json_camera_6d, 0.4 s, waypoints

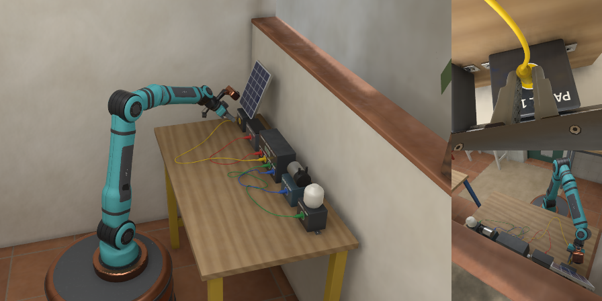R 36 -170 2565, 68 50 53, -27 -50 83, 13. Camera 1248, 0 -85 -52
{"arm": {"position": [0.036, -0.170, 2.565], "rotation": [-0.678, 0.707, 0.203, -0.270, -0.496, 0.825], "gripper": 0.013}}

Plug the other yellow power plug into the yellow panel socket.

{"arm": {"position": [0.062, -0.166, 2.575], "rotation": [-0.677, 0.708, 0.203, -0.271, -0.496, 0.825], "gripper": 0.000}}
